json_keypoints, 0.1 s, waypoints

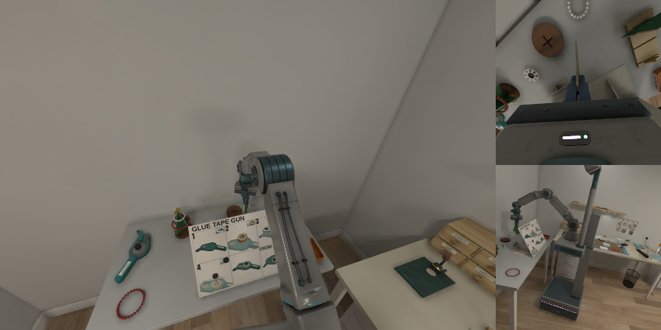R 664 75 178, -1 0 -100, -32 -95 0, 3. Base. Camera 13 140 823, 84 -10 -53, -11 -99 0
{"arm": {"points": [664.7, 74.7, 297.6, 667.7, 85.5, 177.6, 660.4, 64.2, 177.6]}, "base": [0.0, 0.0, 0.000]}

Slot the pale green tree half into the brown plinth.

{"arm": {"points": [687.0, 102.4, 297.6, 689.0, 112.2, 177.6, 685.8, 92.5, 177.6]}}
